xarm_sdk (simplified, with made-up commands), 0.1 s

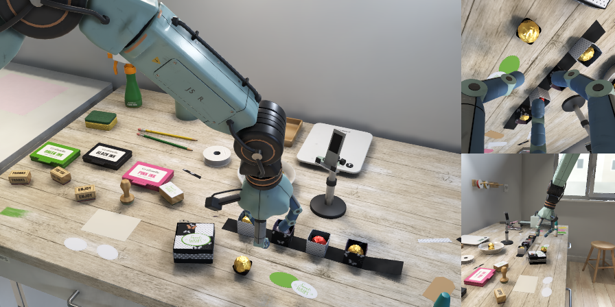R 583 -79 99, 19 19 -96, 60 76 26, 39, tips 0 -28 146, 24 14 147, -24 14 147. Camera 243 -721 740, 32 77 -55, 93 -38 1
arm.set_servo_cartesian([582.9, -79.4, 99.1, 164.7, 1.8, 141.4])
arm.set_gripper_position(233)
arm.move_thumb(0.0, -27.7, 146.4)
arm.move_index(23.6, 13.7, 146.7)
arm.move_middle(-23.8, 13.7, 146.8)

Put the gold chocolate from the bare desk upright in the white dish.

arm.set_servo_cartesian([542.3, -80.1, 86.4, 162.2, 1.6, 143.6])
arm.move_index(23.7, 13.7, 146.7)
arm.move_middle(-24.3, 14.3, 146.8)
